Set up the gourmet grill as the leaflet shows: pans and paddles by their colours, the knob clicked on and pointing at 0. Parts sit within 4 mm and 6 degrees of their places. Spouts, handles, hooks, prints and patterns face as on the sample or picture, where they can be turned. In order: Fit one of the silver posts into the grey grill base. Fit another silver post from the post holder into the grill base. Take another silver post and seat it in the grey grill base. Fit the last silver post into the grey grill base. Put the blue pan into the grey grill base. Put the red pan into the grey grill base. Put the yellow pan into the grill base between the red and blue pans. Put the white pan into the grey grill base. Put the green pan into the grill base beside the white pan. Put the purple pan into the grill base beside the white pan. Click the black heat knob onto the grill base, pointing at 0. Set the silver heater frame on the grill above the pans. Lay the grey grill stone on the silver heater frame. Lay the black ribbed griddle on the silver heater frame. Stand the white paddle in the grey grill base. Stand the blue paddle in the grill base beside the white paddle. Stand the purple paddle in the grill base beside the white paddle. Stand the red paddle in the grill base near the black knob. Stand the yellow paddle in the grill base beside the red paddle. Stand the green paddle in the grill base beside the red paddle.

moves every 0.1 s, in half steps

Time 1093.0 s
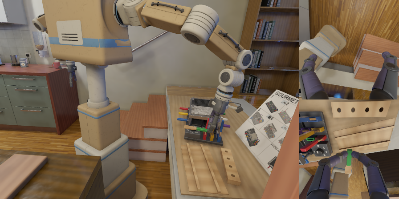C521 R569594401482598505470499405007t500489645i500513646e540490387 L354585549500600501475499597126t500590636i500410637e312479556

R500588497
R500578497
R497564498
R497544500500500500500
R497526500
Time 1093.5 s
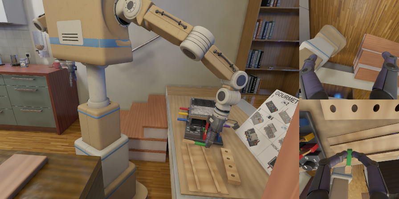C521 R570611400482598506469500405007t500489645i500513646e543504397 L355585549500600501475499597126t500590636i500410637e312479556

R497510500
hold
hold
B499501500
B495508500
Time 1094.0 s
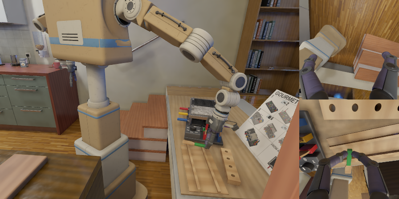C521 R569612400482598505469500405007t500489645i500513646e543506399 L354585549500600501475499597126t500590636i500410637e312479556

B489519499
B485527499
B484529499
B487523500
B493512500
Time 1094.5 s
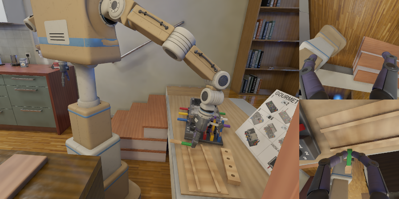C521 R553611401483598505469500405007t500489645i500513646e529505399 L339586550501600500475500597126t500590636i500410637e298479556

hold
hold
hold
hold
hold
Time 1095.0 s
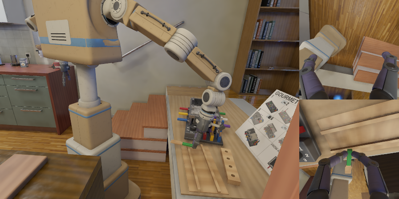C521 R555612401482598505469500405007t500489645i500513646e528506400 L341585550500600501475499597126t500590636i500410637e298479557

hold
hold
hold
hold
hold
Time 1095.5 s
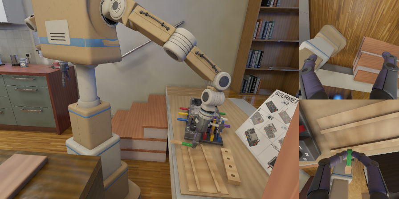C521 R555612401482598505469500405007t500489645i500513646e528505400 L340585550500600501475499597126t500590636i500410637e298479557

hold
Re506486499
Re511478498
Re513476500
Re513478502
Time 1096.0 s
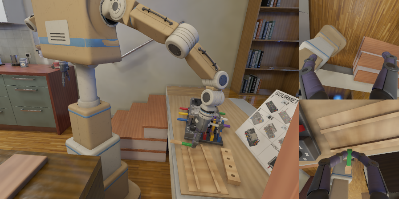C521 R555612401482598505469499405007t500489645i500513646e530502399 L340585550500600501475499597126t500590636i500410637e298480557

Re512478504
Re511482506
Re511484506
Re511484506
hold
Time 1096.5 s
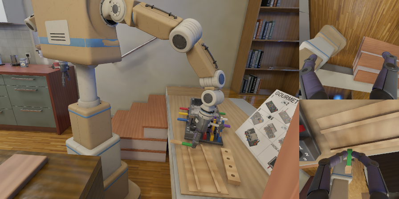C521 R555612401482598505469500405007t500489645i500513646e533497401 L340586550500600501475499597126t500590636i500410637e298480557

Re508488509
hold
Re510488510
hold
R498490499499500494500e509476502
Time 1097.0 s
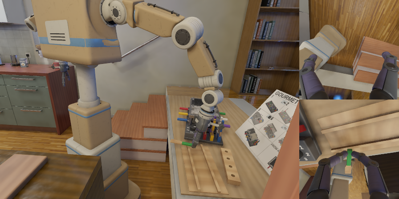C521 R555612401482598505469500405007t500489645i500513646e535495403 L340585550500600501475499597126t500590636i500410637e298480557

R496476495495500486500
R494460498492498477500
R493448500488498469500
R495440504489498464500
R495438506490498463500
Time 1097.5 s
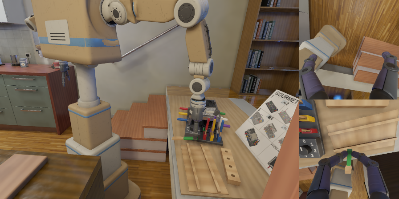C521 R555600401508600497470500405007t500489645i500513646e535478397 L340585550500600501475499597126t500590636i500410637e298479557

R498442509489498464500
R502444514488500463500
R506448522488500463500
R511454528489498464500
R518462536490498463500
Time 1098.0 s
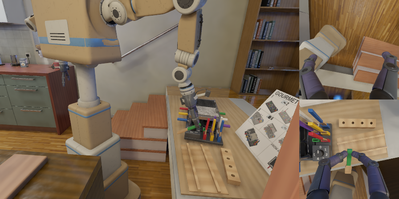C521 R558587407540591488471500404007t500489645i500513646e533469394 L340586550500600501475499597126t500590636i500410637e298479557

R522468541489498462500
R523476542489498462500
R525484546489498462500
R526492549489498462500
R526496549489498462500
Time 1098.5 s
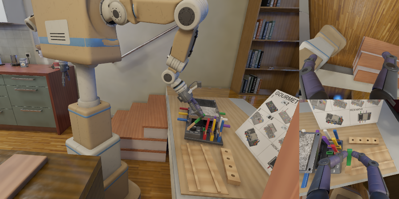C521 R565582419568571481473500404007t500489645i500513646e535479398 L340586550500600501475499597126t500590636i500410637e298479557

R524500548489500462500e513574542
R525500546489500462500
R529498552489498462500
R529500552489498462500
R525506546489498462500
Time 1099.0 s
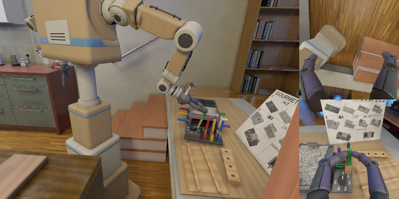C521 R573582432588542476474500404007t500489645i500513646e538498413 L340586550500600501475499597126t500590636i500410637e298479557

R525510546489498462500
R523510540492498467500
R515512526494500475500
R506510515496500485500
R501506506
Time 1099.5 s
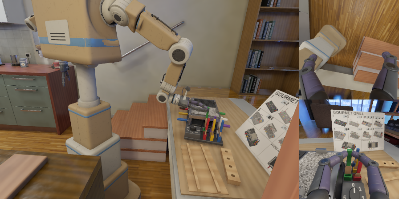C521 R578585440595519475474500403007t500489645i500513646e535512428 L340586550500600500475500597126t500590636i500410637e298479557

R498504499
R500502497500500500500
hold
hold
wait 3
R500496497
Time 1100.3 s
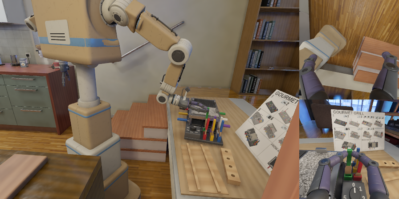C521 R578585440595519475474500403007t500489645i500513646e535513428 L340586550500600500475499597126t500590636i500410637e298479557

hold
hold
R500498497
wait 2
R498502499498502499500
R498506499497504500500
R498510499
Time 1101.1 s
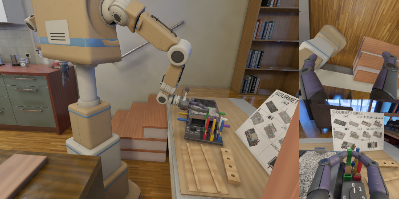C521 R578586440595519473473499404007t500489645i500513646e534514428 L340586550500600500475499597126t500590636i500410637e298479557

R498510499500500500500
R498512499
R498512499
R498508499
hold
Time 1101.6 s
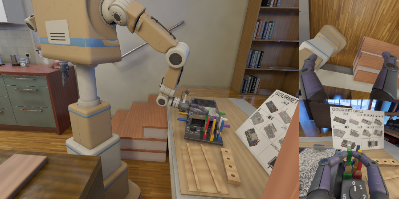C521 R578589440595519473473499404007t500489645i500513646e532516430 L340586550500600500475499597126t500590636i500410637e298479557

hold
hold
R500508497
R498520499
R498526499
R498524499t500515493i500477488
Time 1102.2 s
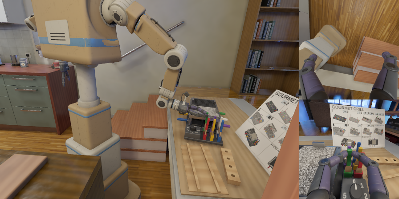C521 R578593440595519473473499404007t500489645i500513646e530519432 L340586550500600500475499597126t500590636i500410637e298479557

R500518497t500505498i500492497
R498512499t500499500i500501500
R498504499t500497500i500503500
Rt500496500i500504500
R500498497
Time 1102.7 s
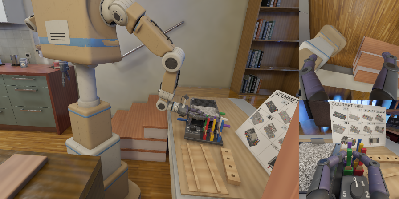C521 R578596440595519473473499404014t500485646i500516646e529522433 L340586550500600500475500597126t500590636i500410637e298479557

Rt500497500i500501500
R497496498t500497500i500501500
R485490504
R470480507500500503500
R454464511504500515500
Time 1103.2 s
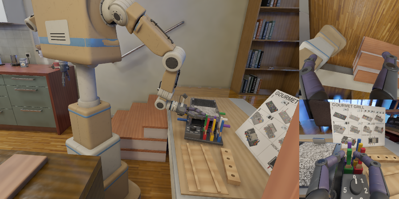C521 R575594441594520473473498404020t500481646i500518646e529521432 L340586550500600500475499597126t500590636i500410637e298479557

R446446512508500529500t500493500i500507500
R443434512512502534500t500481500i500519500
R445432514510500533500t500482500i500519500
R459444512507500528500i500513500
R471458508507500520500
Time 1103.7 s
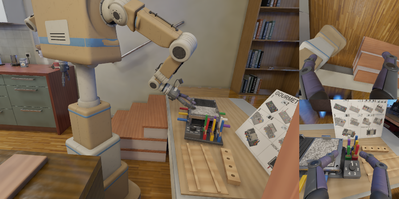C521 R561580445585547476473498404056t500463646i500536646e535507416 L340586550500600500475499597126t500590636i500410637e298479557

R485476504504500511500
hold
hold
hold
hold
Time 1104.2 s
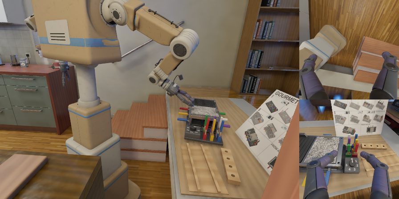C521 R559578446583551476473499404059t500462646i500537646e535505413 L340586551500600501475499597126t500590636i500410637e298479557

hold
hold
hold
hold
hold
